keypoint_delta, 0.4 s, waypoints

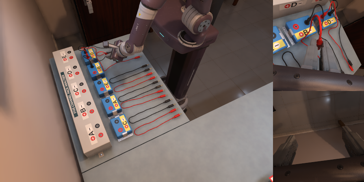R -333 744 1182, 0 100 0, 44 0 -90, 94. L -143 691 674, -61 67 42, 25 -34 91, 11. Base. Camera 870, 0 84 54, 100 0 0

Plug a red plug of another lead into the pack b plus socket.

R500500500500500500500500500 L513550487460492450464472468 B500500500
